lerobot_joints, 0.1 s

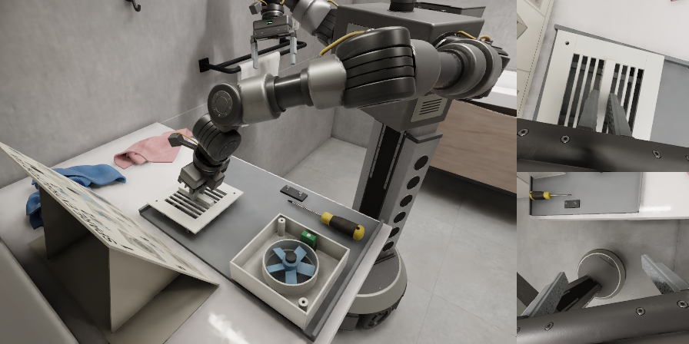R joints 129 46 -88 144 -60 25 -20, 354 -152 273, 14 41 -90, 70 -68 -21, 110. L joints 103 17 -122 75 -39 17 -82, 680 104 60, 22 -37 -90, -86 -51 0, 14. Torso joints 703. Base. Camera 758 675 527, -32 -74 -59, -92 39 0
{"right_j1.pos": 129.5, "right_j2.pos": 46.2, "right_j3.pos": -88.2, "right_j4.pos": 143.7, "right_j5.pos": -59.7, "right_j6.pos": 25.4, "right_j7.pos": -19.8, "right_grip.pos": 100, "left_j1.pos": 103.0, "left_j2.pos": 17.1, "left_j3.pos": -122.4, "left_j4.pos": 75.0, "left_j5.pos": -38.7, "left_j6.pos": 17.4, "left_j7.pos": -82.4, "left_grip.pos": 13, "t1.pos": 703.5, "forward.pos": 0.0, "left.pos": 0.0, "turn_left.pos": 0.0}

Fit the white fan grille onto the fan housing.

{"right_j1.pos": 129.6, "right_j2.pos": 46.0, "right_j3.pos": -88.2, "right_j4.pos": 143.8, "right_j5.pos": -59.6, "right_j6.pos": 25.3, "right_j7.pos": -19.6, "right_grip.pos": 100, "left_j1.pos": 106.9, "left_j2.pos": 22.6, "left_j3.pos": -119.0, "left_j4.pos": 85.8, "left_j5.pos": -44.6, "left_j6.pos": 7.9, "left_j7.pos": -66.7, "left_grip.pos": 0, "t1.pos": 703.5, "forward.pos": 0.0, "left.pos": 0.0, "turn_left.pos": 0.0}
